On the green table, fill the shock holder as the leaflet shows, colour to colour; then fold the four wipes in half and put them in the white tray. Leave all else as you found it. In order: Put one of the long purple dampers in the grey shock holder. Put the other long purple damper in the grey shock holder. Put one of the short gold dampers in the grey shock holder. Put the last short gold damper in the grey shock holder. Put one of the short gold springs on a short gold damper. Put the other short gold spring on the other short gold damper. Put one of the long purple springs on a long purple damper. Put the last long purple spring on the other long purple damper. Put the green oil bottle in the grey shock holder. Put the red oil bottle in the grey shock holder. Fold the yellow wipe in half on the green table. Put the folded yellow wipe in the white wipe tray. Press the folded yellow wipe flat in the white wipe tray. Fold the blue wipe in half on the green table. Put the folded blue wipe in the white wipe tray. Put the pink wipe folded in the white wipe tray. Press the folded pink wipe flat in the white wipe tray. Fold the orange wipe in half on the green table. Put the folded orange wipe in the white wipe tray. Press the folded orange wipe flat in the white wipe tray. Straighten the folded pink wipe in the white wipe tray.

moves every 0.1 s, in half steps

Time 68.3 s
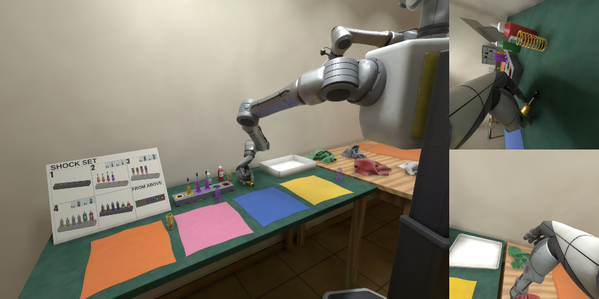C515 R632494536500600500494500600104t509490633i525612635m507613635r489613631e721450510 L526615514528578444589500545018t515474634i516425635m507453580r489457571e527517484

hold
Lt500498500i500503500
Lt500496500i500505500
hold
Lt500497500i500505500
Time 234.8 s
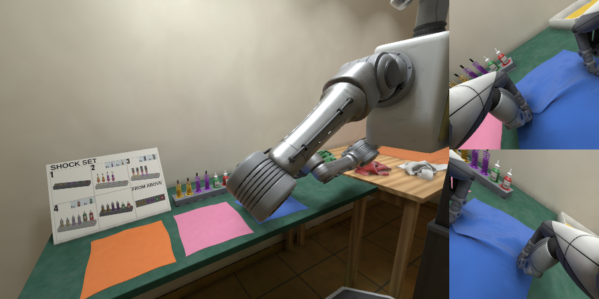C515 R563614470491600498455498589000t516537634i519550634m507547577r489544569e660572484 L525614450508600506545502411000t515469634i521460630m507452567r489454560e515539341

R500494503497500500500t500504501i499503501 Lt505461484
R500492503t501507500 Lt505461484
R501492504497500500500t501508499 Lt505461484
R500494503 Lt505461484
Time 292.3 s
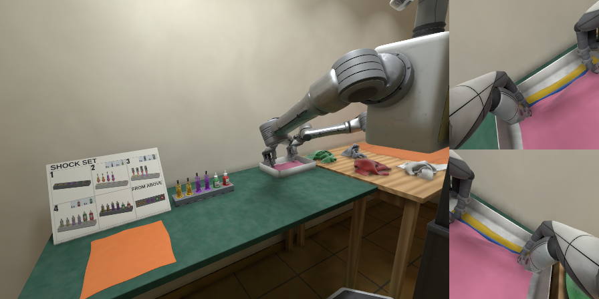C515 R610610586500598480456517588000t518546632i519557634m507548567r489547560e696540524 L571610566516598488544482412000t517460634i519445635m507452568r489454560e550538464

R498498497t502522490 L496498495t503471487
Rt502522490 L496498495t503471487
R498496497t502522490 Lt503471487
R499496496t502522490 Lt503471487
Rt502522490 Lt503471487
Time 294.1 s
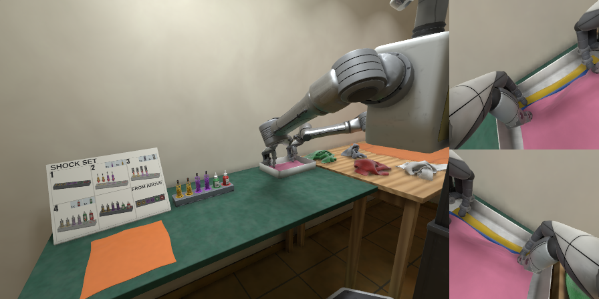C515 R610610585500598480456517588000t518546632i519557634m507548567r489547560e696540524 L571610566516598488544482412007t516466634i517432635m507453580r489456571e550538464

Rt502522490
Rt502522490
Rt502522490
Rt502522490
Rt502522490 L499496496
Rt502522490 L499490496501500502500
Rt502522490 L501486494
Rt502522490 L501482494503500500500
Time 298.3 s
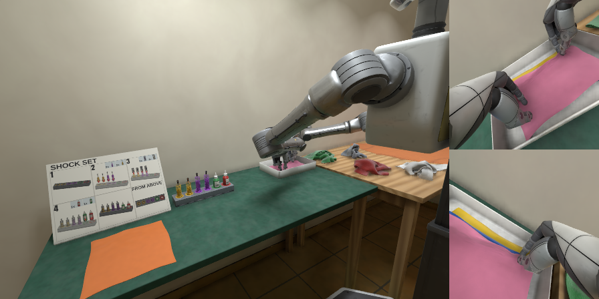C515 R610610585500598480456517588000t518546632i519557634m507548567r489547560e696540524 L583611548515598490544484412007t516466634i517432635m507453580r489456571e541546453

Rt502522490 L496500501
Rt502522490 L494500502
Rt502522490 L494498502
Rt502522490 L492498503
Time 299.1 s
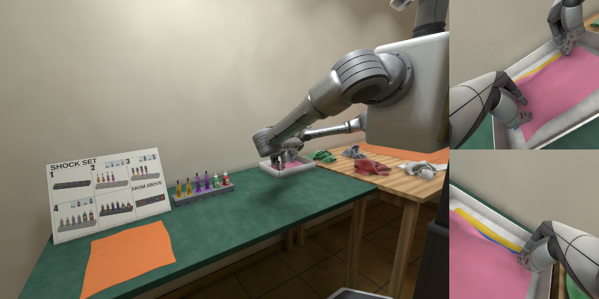C515 R610610585500598480456517588000t518546632i519557634m507548567r489547560e696540524 L580612550515598490544484412007t516466634i517433636m507453580r489456571e541546454

Rt502522490 L492498503
Rt502522490 L492498503
Rt502522490 L494498502
Rt502522490
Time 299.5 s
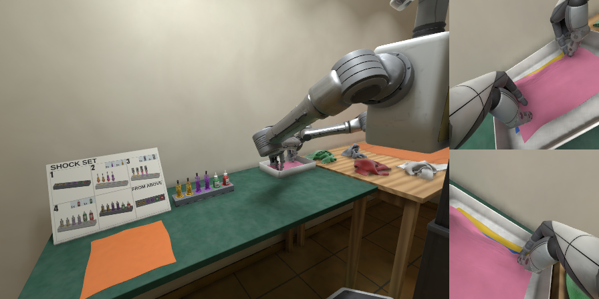C515 R610610585500598480456517588000t518546632i519557634m507548567r489547560e696540524 L579611551515598490544484412007t516466634i517434636m507453580r489456571e542545454

Rt502522490
Rt502522490 Li499498499
Rt502522490
Rt502522490 L499498498
Rt502522490 L496498501i500499500
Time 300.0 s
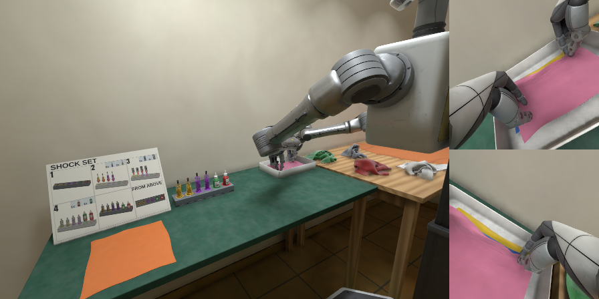C515 R610610585500598480456517588000t518546632i519557634m507548567r489547560e696540524 L579611551515598490544484412007t516466634i517433635m507452580r489456571e542545454

Rt502522490 L495498504
Rt502522490 L495498504
Rt502522490 L494498505t500497500i500502500
Rt502522490 L492498506t501489497i501509497m500500498r500500498e503490510
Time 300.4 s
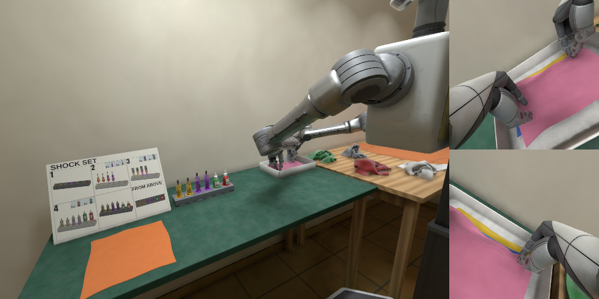C515 R610610585500598480456517588000t518546632i519557634m507548567r489547560e696540524 L577612553515598490544484412005t516465634i517434635m507453580r489456571e542544455

Rt502522490 L492498506t502482494i503516494m500500496r500500497
Rt502522490 L492496506t499503501i499497501m500500501r500500501
Rt502522490 L495496506m500500502r500500502
Rt502522490 L495498506t498510503m500500502
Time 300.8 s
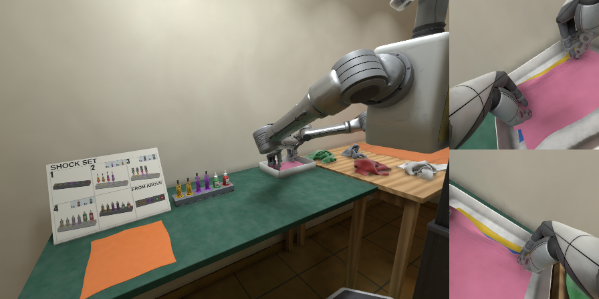C515 R610610585500598480456517588000t518546632i519557634m507548567r489547560e696540524 L576611555515598490544484412004t516464634i517435635m507453580r489456571e542543456

Rt502522490 L494498505m500500501
Rt502522490 L492498503
Rt502522490 L494498502i500498501
Rt502522490
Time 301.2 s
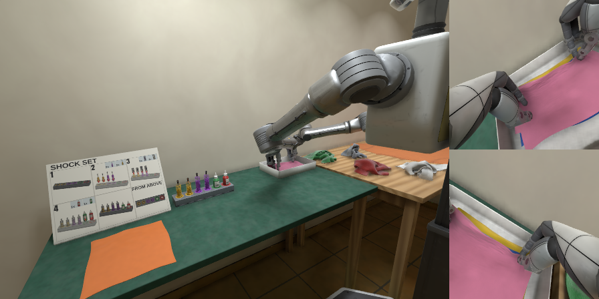C515 R610610585500598480456517588000t518546632i519557634m507548567r489547560e696540524 L575611556515598490544484412006t516466634i517434635m507453580r489456571e543542457

Rt502522490 Li500498501
Rt502522490 Li499498500
Rt502522490 Li499498500
Rt502520491i504478490
Rt501511495i502487494m500500502r500499503 Li499497500
Rt499497500i500502500m500499508r500499506
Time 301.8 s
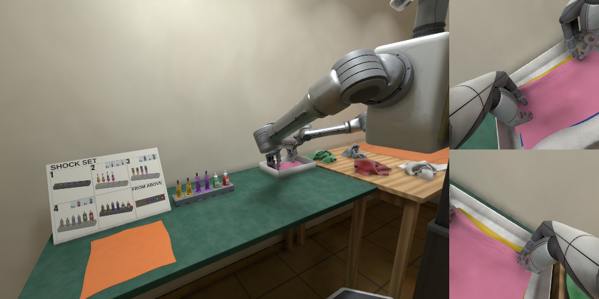C515 R610610585500598480456517588000t518545632i518558634m507548568r489546562e696541524 L575611556515598490544484412007t516466634i517433635m507453581r489456571e543542457

Rt498489502i499510501m500499507r500497509
Rt498488502i498510501m500499510r500497508
Ri498509502m500500506r500499505
Rt499496501i499503501m500499504r500500502
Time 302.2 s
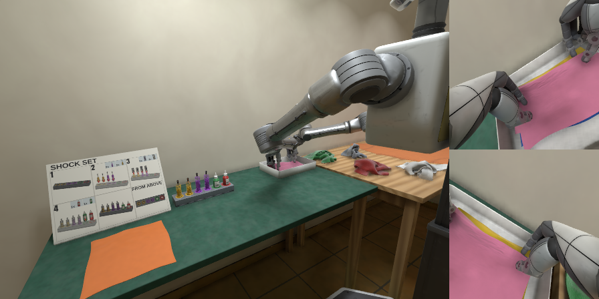C515 R610610585500598480456517588008t516533634i517568636m507547579r489543571e696540524 L575611556515598490544484412007t516466634i516432635m507452581r489456571e543542457

Rm500500502
Rt500501500
Li500499501
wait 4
R499492498 L499494498i499499500
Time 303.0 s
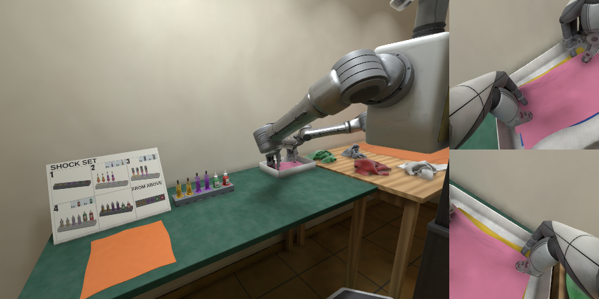C515 R610610585500598480456518588008t516533635i516568636m507547580r489544571e696540524 L575611556515598490544484412007t516466634i517433636m507453580r489456571e543542457

R498486501e490488507 L499492498
R497482502 L500488497
R497478502 L500484497
R499474498 L500478497i500501500
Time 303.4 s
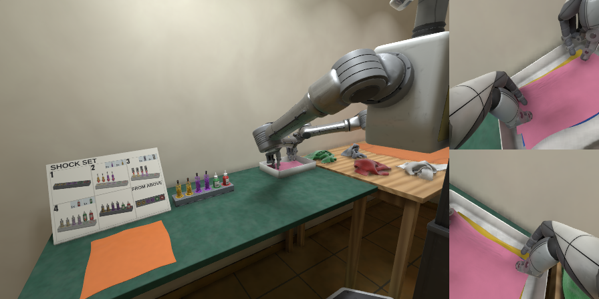C515 R610606587500598480456517588008t516533635i516568636m507547580r489544571e696538526 L575609556515598490544484412007t516466634i516432636m507453581r489456571e542542457

R501472494 L500474497
R505474489 L500474497
R507478485503500500500 L500476497
R509482481 L500478497
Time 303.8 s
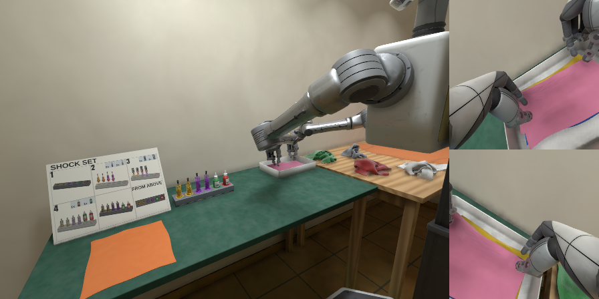C515 R611602585499598482456516588008t516533635i516568636m507547580r489544571e699537526 L575604556515598490544484412007t516466634i516433636m507453580r489456571e540540457

R511484477 L500480497501500502500
R511486475501500502500 L500482497
R510488476 L503484498
R510492476 L502486496502500499500
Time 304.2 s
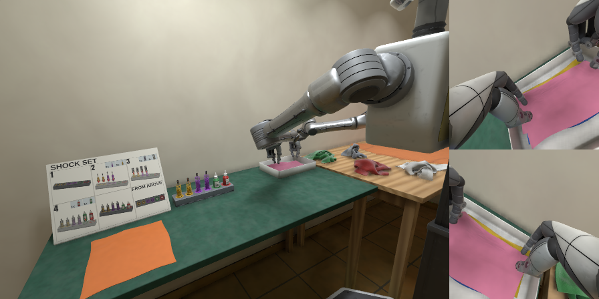C515 R613599580498598483456515588008t516533635i516568636m507547580r489544571e704537525 L576600556514599491544485412007t516466634i516433636m507453580r489456571e540539458

R512494476502500499500 L500486497
R509494479503500500500 L500488497
R506494481 L500490497501500502500
hold
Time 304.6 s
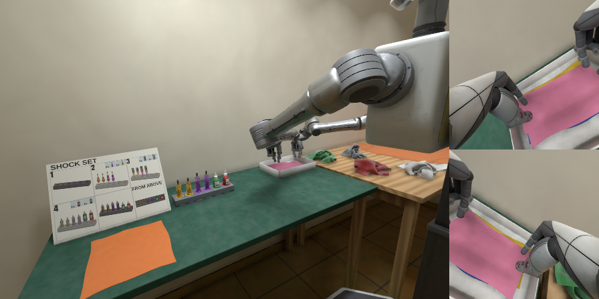C515 R615598576498599484456514589008t516533635i516568636m507547580r489544571e708538524 L576598556514599492544486411007t516466634i516433636m507453580r489456571e539538458

R501498494
hold
hold
R494496495t500499500 L494494492t500501500i500499500
R489494491501502502500t500497500i500503500 L488490487t500504500i500496500
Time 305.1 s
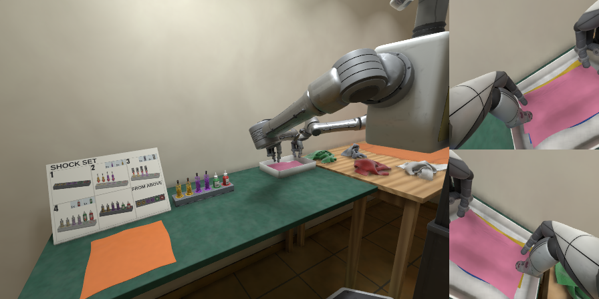C515 R614598575498599484456514589008t516533635i517568636m507547580r489544571e708538524 L575598556513599492544486411007t516466634i517433636m507453580r489456571e538538457

R483494487502504503500 L483488483t499507500i500492500e480492493
R479494485502504503500e484502502 L482486479t499510500i500490500
R473492483501504504500 L478484477t498511500i499489500
R469492481501506504500 L476482473t498511500i499489500
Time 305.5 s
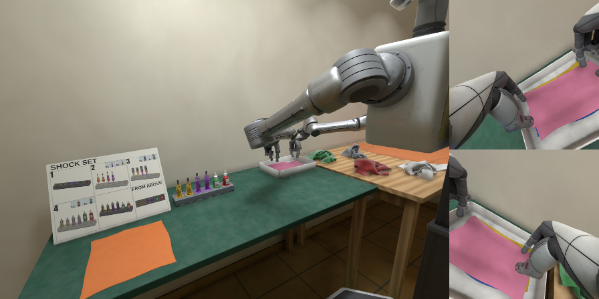C515 R609597573494599485459512590012t515531635i517571636m507547581r489544571e706539524 L570595551513599492544487411024t514477634i516421636m507453581r489456571e533537454

R469494478502506503500 L471482467500500500500t498511500i499488500
R466492478504506505500 L468482464i500492499
R463492477502508506500 L467482462502500499500
R463494477503510508500 L466482460
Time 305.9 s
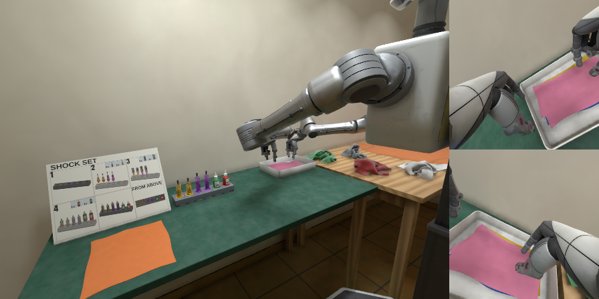C515 R601596569490599487464508593012t515531635i517571636m507547581r489544571e701542522 L563591544514599493544487411038t512486634i516412635m507453581r489456571e525536447

R463496477503510508500 L468486459501500502500
R466498478503510508500 L469490458
R466498478505510506500 L468494456e467492465
R466500478506510508500 L470494455
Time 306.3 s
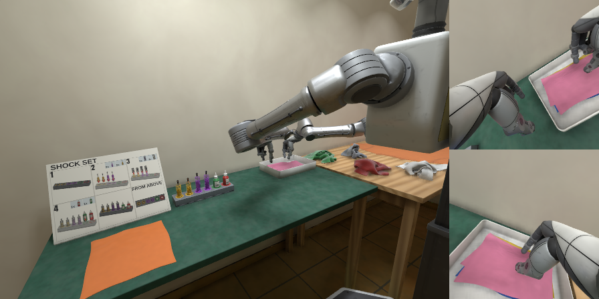C515 R593596564483598491470504595012t515531635i517571636m507547581r489544571e696547520 L556590535513599494545489411038t512486634i516411635m507453581r489456571e517536438

R466500478507512510500 L471494454500500500500
R466502478507514510500e471524484 L475496452
R468502476508516511500e470522482 L477496452501502502500
R469504478510516510500 L477498452
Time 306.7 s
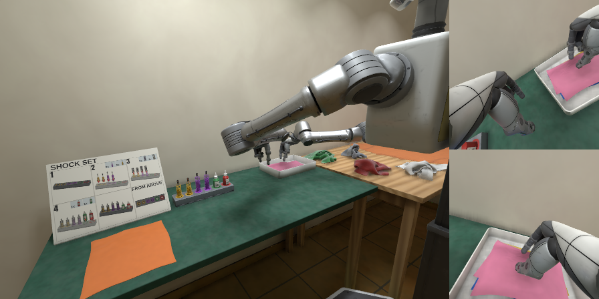C515 R585597560475597499481496598012t515531635i517571636m507547581r489544571e691553516 L550589525512599495544490411038t512486634i516411635m507453581r489456571e510535429

R470504480510516510500 L477496452500500500500
R470506480510514510500 L477498452
R471508481509514509500 L479498451503500500500
R473508480509514509500 L481498450
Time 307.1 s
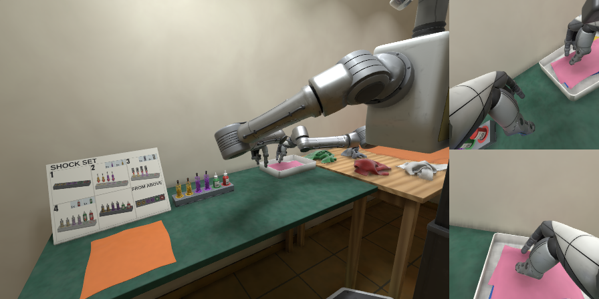C515 R578598557469595508493489599012t515531635i517571636m507547581r489544571e684558510 L545589514512599496544491411038t512486634i516411635m507453581r489456571e505535418

R476508480508512507500 L482496451e479488458
R477510482508510507500 L482496451e481484460
R478512487506508505500 L483498450e483488456
R481512487 L483498450e485490456
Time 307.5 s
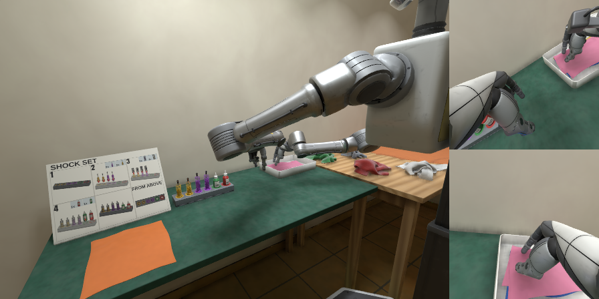C515 R572601553466593515500484599012t515531635i517571636m507547581r489544571e678562505 L540589504512599496544491411038t512486634i516411635m507453581r489456571e501532407

R485514489501502502500 L484500455e487490458
R487516492 L485500459e490490463
R490522493 L490500463e491490467
R494524495 L492500466e492488471
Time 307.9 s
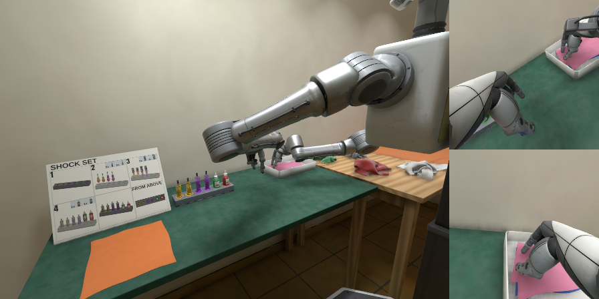C515 R569605552466593515501484599012t515531635i517571636m507547581r489544571e674564503 L537589495512599496544491411038t512486634i516411635m507453581r489456571e498530398

R496524495 L494500472
R498520497 L496500478
R499514498 L497498482
R500510497 L498498487
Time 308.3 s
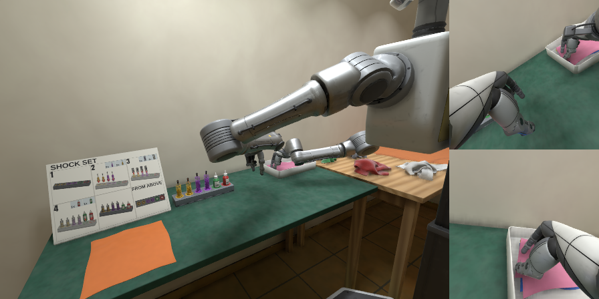C515 R568610551466593515501484599012t515531635i517571636m507547581r489544571e673565501 L536589491512599496544491411038t512486634i516411635m507453581r489456571e497528393

L500498493
hold
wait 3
R503498500 L504498499
L506498501
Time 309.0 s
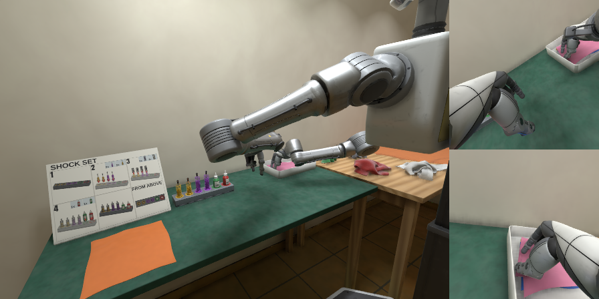C515 R568610551466593515501484599012t515531635i517571636m507547581r489544571e673565501 L535589490512599496544491411038t512486634i516411635m507453581r489456571e496528392

R504498499
R504498499
hold
hold
R502502499
